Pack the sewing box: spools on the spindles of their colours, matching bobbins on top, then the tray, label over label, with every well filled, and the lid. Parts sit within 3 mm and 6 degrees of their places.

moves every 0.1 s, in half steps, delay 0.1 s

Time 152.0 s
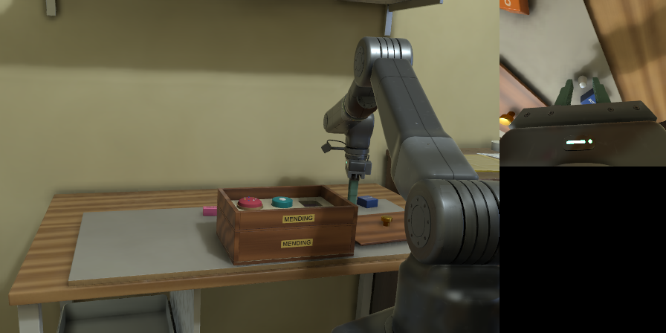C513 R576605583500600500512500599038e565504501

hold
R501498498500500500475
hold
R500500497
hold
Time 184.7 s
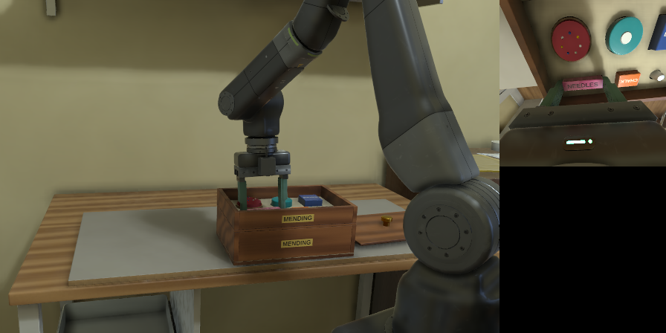C513 R507585490505600495596497527074e538460439

hold
hold
R500502500500500500511
hold
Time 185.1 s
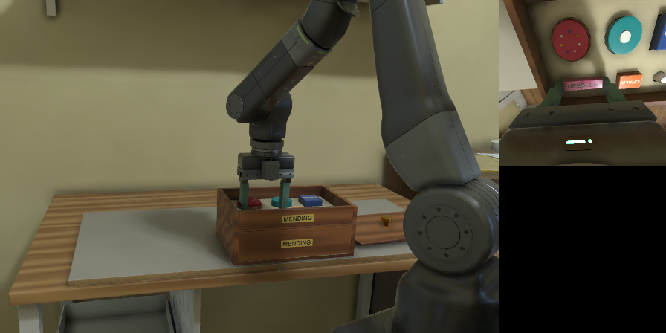C513 R507586490500600500596500527074e540458437

hold
hold
hold
hold
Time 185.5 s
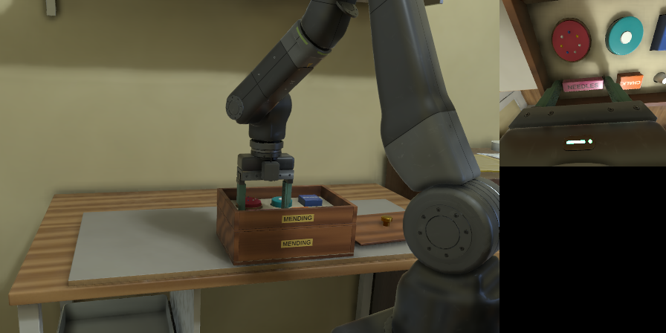C513 R507586490500600500596500527085e540459437

R501486498
R503470500
R510448503
R523438510500498500461
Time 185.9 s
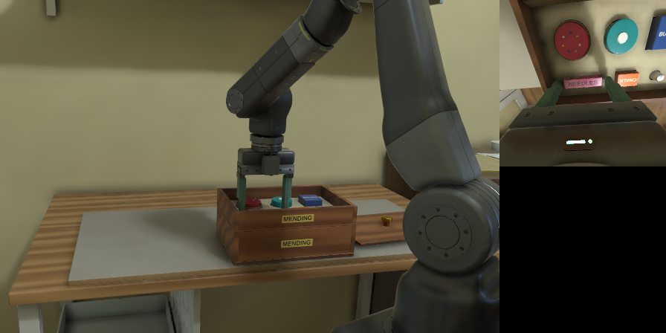C513 R507582491500600500596500527085e542458436

R546444522
R566460535500498500500
R585478547500496500500
R596490555
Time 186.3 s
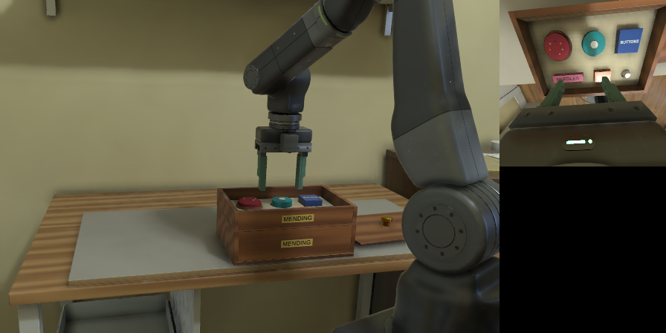C513 R518571496499600501596500529062e550454432

R601498556498496499500
R601502556500494497500
R601504556501494498500
R601506556501496498500
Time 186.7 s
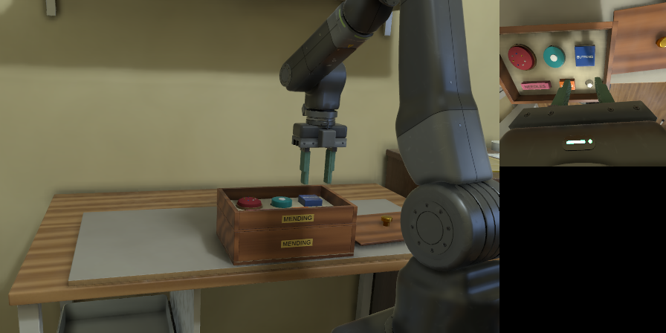C513 R539571508500600500595500532046e556455437

R601510556501496498500
R599516555501496498500
R594528551500496500500
R590540550500496500500
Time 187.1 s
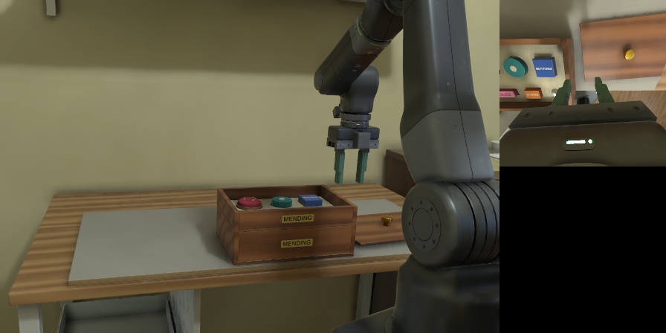C513 R560574520500600500594500535046e561457446

R585552550501496498500
R583560546501496498500
R574560541501496498500
R566554535501496498500
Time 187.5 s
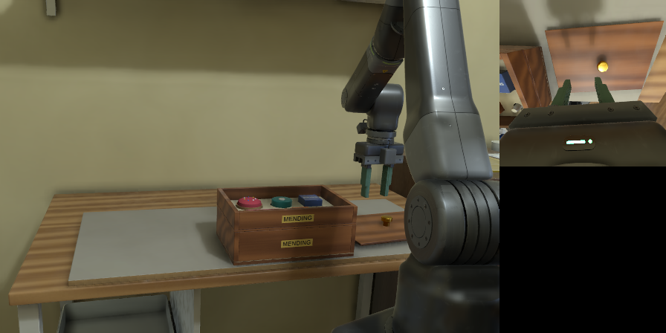C513 R579585530499600499593501538046e567464461

R548540526
R531524516
R514510505
hold
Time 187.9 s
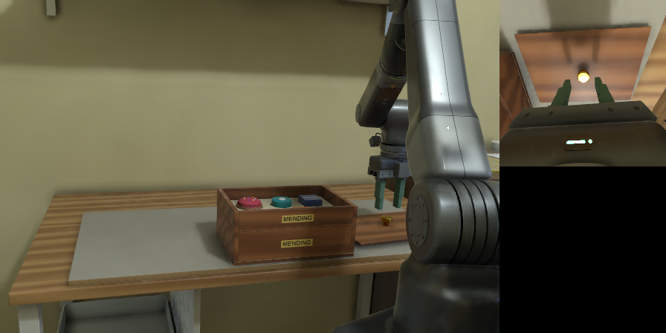C513 R588593536500600500592500539046e572470471

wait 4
R498496496
hold
hold
hold
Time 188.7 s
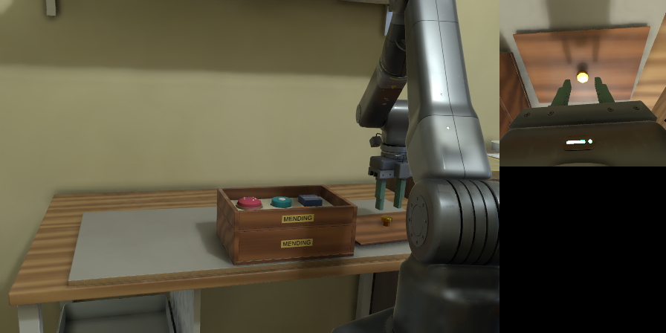C513 R588593536500600500592500539046e572470471

R498512499
R498528499
R498538499
R498540496
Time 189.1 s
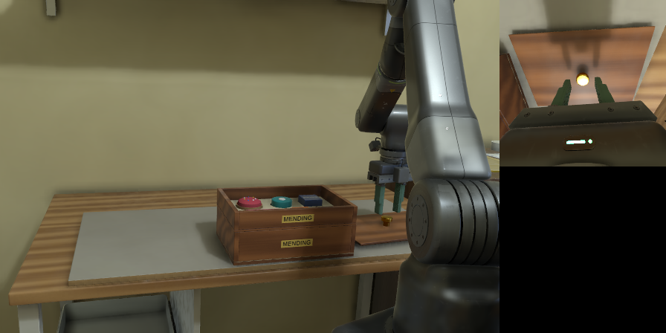C513 R588597536500600500592500539046e572471473

R498532496
R500520497
R500508497
hold
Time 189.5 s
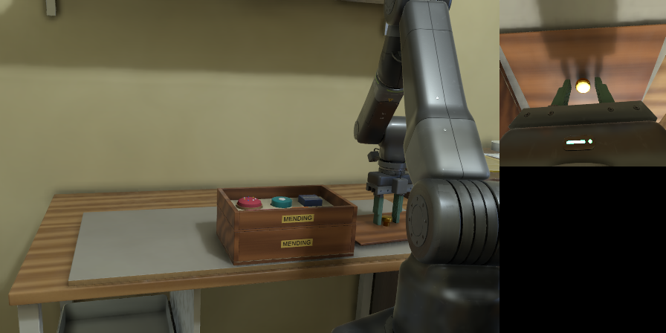C513 R588603536500600500592500539046e572475477

hold
R500498497500500500460
R500498497500500500460
R500500497500500500460
hold
R500498497502500501469
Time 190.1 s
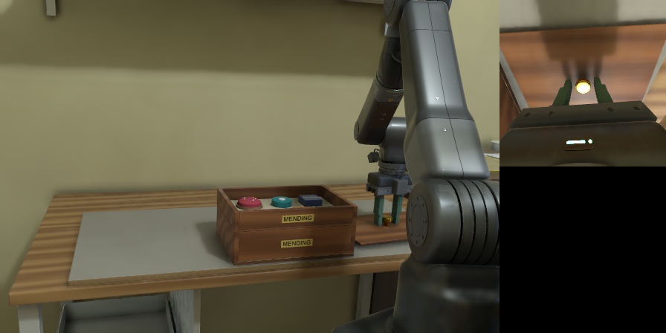C513 R588604536500600500592500539031e572475477

hold
hold
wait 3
R500488497
R500474497
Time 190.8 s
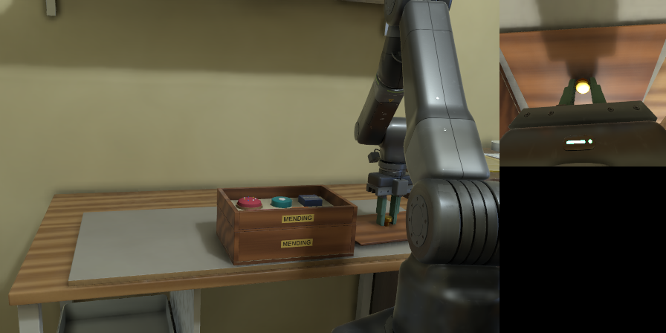C513 R588604536500600500592500539027e572475477

R500450500
R500430497
R500412497
R498402496
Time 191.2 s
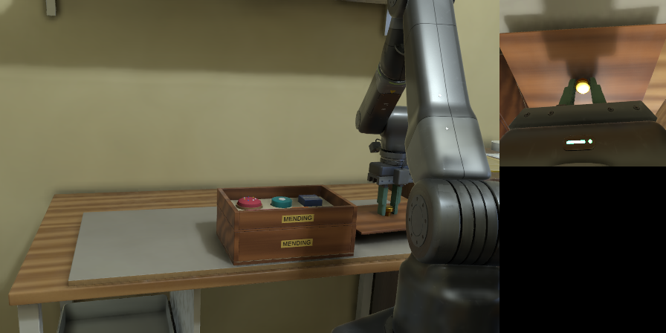C513 R588595536499600500592501539027e572471472

R491402496
R480412490
R462434481498500499500
R443454472498502499500
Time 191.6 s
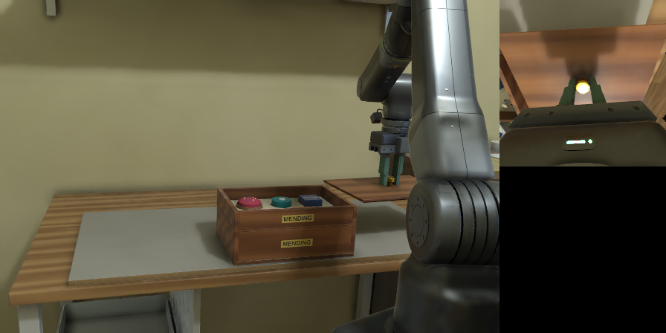C513 R586575535499600500592500539027e571463460

R423476462498504499500
R411488458498504499500
R407496454498502499500
R405498453498502499500
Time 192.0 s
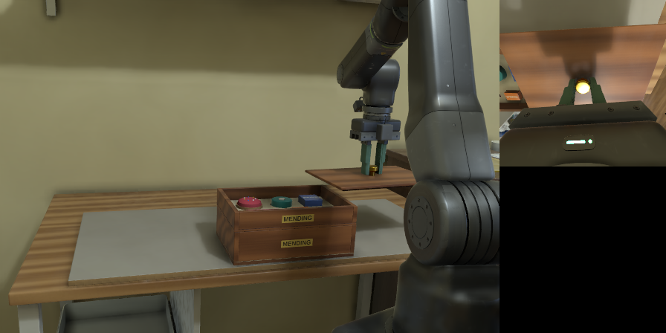C513 R571570528501600499593500537027e565459452

R405500453498504499500
R404500455498504499500
R407500454497504500500
R407498454497504500500
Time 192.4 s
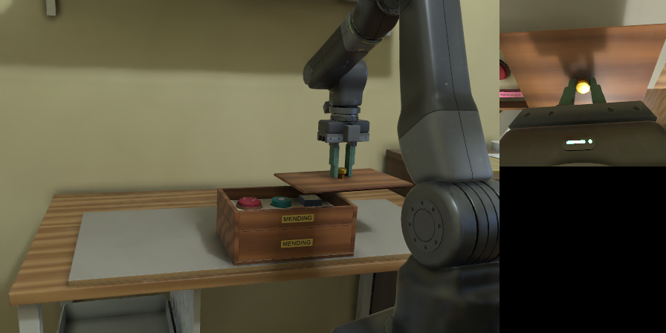C513 R550570519502600498594499534027e558457446

R407498454
R408500456498502499500
R419500461498504499500
R434498468
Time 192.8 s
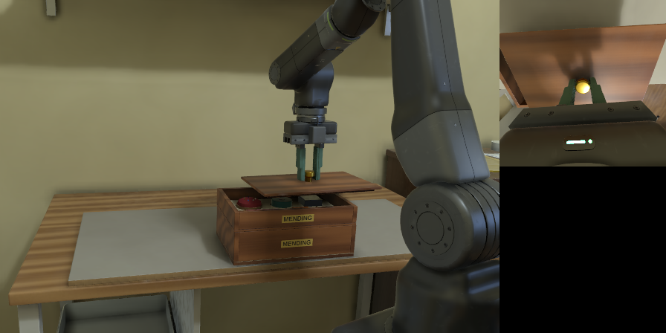C513 R531570510503600496595498532027e552457441

R454498478
R471498485
R486498492
hold
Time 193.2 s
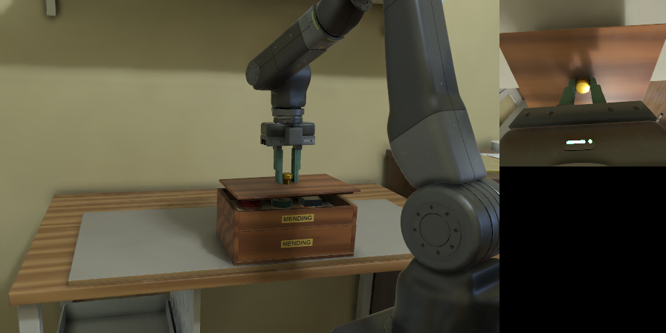C513 R519571505503600496595498531027e548457439

R501496498500502500500
hold
R503496500500500500500
hold
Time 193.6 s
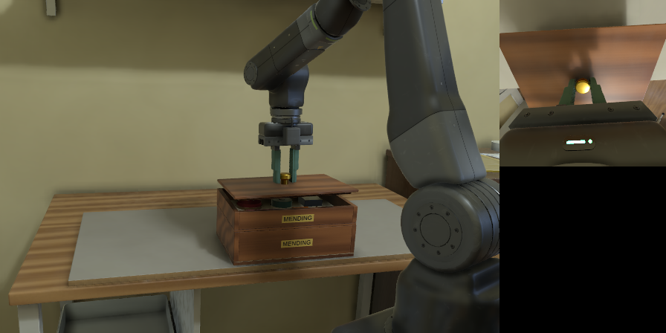C513 R519571505503600496595498530027e548457439

hold
hold
hold
R501498498
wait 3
R504502498
R505508496
